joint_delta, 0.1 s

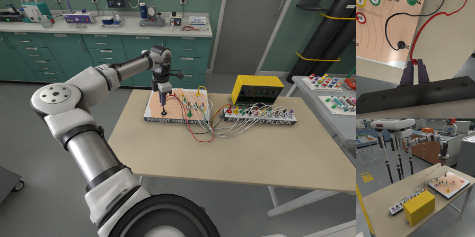R joints -37 104 94 89 -103 -89 26, 792 -63 1000, -1 5 -100, -97 -24 0, 11. Torso joints 676. Base. Camera 247 -17 1466, 66 -15 -74, -22 -98 0

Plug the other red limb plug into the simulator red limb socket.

R516459481393498560471489
